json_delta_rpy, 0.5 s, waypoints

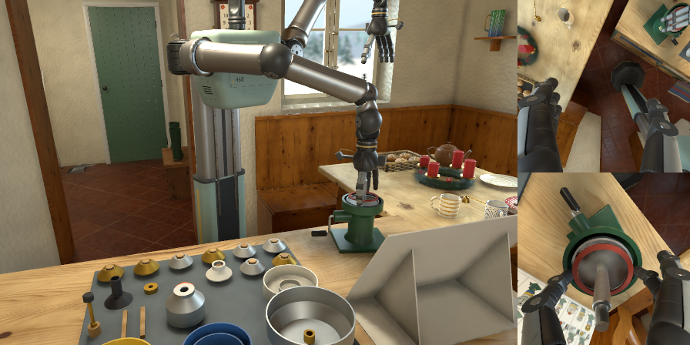R 591 83 169, 0 1 -100, -41 91 1, 89, tips 0 -55 145, 23 83 143, 0 52 146, -23 82 143. L 364 430 566, 0 0 -100, 0 -100 0, 126, tips 0 76 145, 23 -74 147, 0 -74 147, -23 -74 147. Base. Camera 1231 -857 607, -74 60 -31, 63 77 -2

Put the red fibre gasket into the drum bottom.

{"right": {"position": {"x": 0.0, "y": -0.2, "z": 54.9}, "grip": 0.83, "thumb": {"thumb_x": 0.0, "thumb_y": -7.1, "thumb_z": 0.0}, "index": {"index_x": 0.0, "index_y": 9.5, "index_z": -6.0}, "middle": {"middle_x": 0.0, "middle_y": 8.2, "middle_z": 0.1}, "ring": {"ring_x": 0.0, "ring_y": 10.0, "ring_z": -6.0}}, "left": {"position": {"x": -0.1, "y": 0.1, "z": 0.0}, "rotation": {"roll": 0.1, "pitch": 0.0, "yaw": 0.0}}, "base": {"forward": 0.1, "left": 0.1, "turn_left": 0.0}}
